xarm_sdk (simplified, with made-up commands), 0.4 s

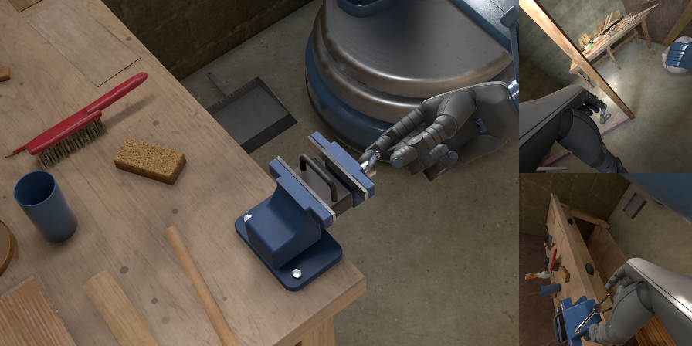R 510 -663 777, -10 -99 -3, -66 9 -75, 58, tips 21 12 177, 21 121 178, 9 62 105, -14 57 93, -30 55 85. L 502 -93 944, 0 0 -100, -100 0 0, 136, tips 21 16 175, 30 -148 177, 6 -149 178, -18 -150 173, -40 -147 146. Camera 951 -1136 1654, -51 30 -81, 64 76 -12
right.set_servo_cartesian([509.7, -663.0, 777.1, -92.1, -41.6, 175.4])
right.set_gripper_position(363)
right.move_thumb(21.0, 12.0, 176.5)
right.move_index(21.2, 121.1, 177.9)
right.move_middle(8.7, 62.0, 105.4)
right.move_ring(-13.8, 56.7, 93.5)
right.move_little(-30.2, 55.1, 85.0)
left.set_servo_cartesian([501.5, -93.3, 943.6, 179.9, 0.1, -90.0])
left.set_gripper_position(850)
left.move_thumb(21.3, 15.5, 175.3)
left.move_index(29.9, -148.5, 177.0)
left.move_middle(5.7, -149.0, 177.9)
left.move_ring(-17.8, -150.0, 172.6)
left.move_little(-39.9, -147.0, 145.9)

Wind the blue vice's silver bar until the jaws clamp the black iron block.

right.set_servo_cartesian([508.4, -687.2, 776.5, -93.6, -41.6, 175.7])
right.set_gripper_position(367)
right.move_thumb(21.2, 11.9, 176.2)
right.move_index(21.0, 121.5, 177.7)
right.move_middle(8.7, 62.1, 105.9)
right.move_ring(-13.9, 56.6, 93.5)
right.move_little(-29.9, 55.1, 85.1)
left.set_servo_cartesian([501.7, -93.3, 943.5, 179.9, 0.1, -90.0])
